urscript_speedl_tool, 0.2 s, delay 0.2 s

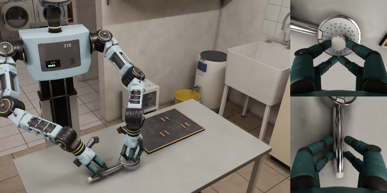R -162 900 970, 60 80 3, 54 -37 -75, 20, tips 19 -18 131, 19 18 131, -19 20 132, -19 -20 132. L -26 882 1036, 0 100 -1, 63 1 78, 23, tips 18 20 131, 19 -20 131, -19 -8 128, -19 7 127. Base. Camera 932, 2 48 88, 100 -3 0

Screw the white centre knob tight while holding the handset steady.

speedl(in_tool([0.000, 0.000, 0.000, 0.00, 0.00, 0.00]), a=5) # right
rq_move(208) # right
set_thumb([0.000, 0.000, 0.000]) # right
set_index([0.000, 0.000, 0.000]) # right
set_middle([0.000, -0.008, -0.003]) # right
set_ring([0.000, 0.000, 0.000]) # right
speedl(in_tool([0.008, -0.038, 0.000, 0.02, -0.02, 2.01]), a=5) # left
rq_move(236) # left
set_thumb([0.000, 0.000, 0.000]) # left
set_index([0.000, 0.000, 0.000]) # left
set_middle([0.000, 0.000, 0.000]) # left
set_ring([0.000, 0.000, 0.000]) # left
set_base([0.000, 0.000, 0.00])
